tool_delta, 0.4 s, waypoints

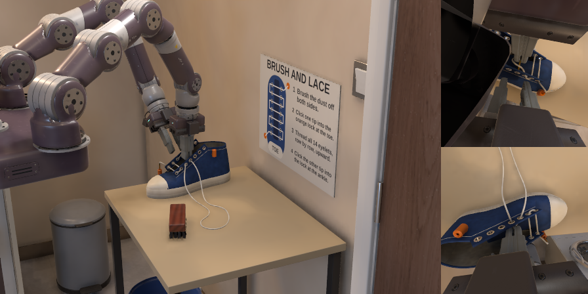R -108 672 1756, -4 100 1, -86 -3 -50, 2. L -143 671 1816, 40 77 -50, -83 7 -56, 26. Base. Camera 782, 0 35 94, 100 1 0

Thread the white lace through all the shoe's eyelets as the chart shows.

R491499504500490500498 L500500500 B500500500
